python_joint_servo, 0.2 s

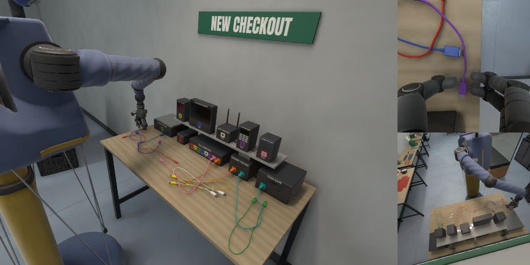R joints 85 -15 -118 64 -63 6 90, 730 306 21, 1 0 -100, 15 99 0, 23, tips 0 -23 159, 15 21 160, -15 23 160. Torso joints 830. Base. Camera -145 -1050 787, 68 58 -45, 67 -74 6
arm.servo_j([1.477, -0.254, -2.066, 1.126, -1.101, 0.102, 1.576])
arm.gripper.move(0.023)
arm.move_thumb(0.000, -0.023, 0.159)
arm.move_index(0.015, 0.021, 0.160)
arm.move_middle(-0.015, 0.023, 0.160)
torso.move(0.830)
base.move(0.000, 0.000, 0.000)

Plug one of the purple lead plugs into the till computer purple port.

arm.servo_j([1.459, -0.259, -2.071, 1.111, -1.095, 0.097, 1.570])
arm.gripper.move(0.021)
arm.move_thumb(0.000, -0.024, 0.158)
arm.move_index(0.015, 0.020, 0.160)
arm.move_middle(-0.015, 0.022, 0.159)
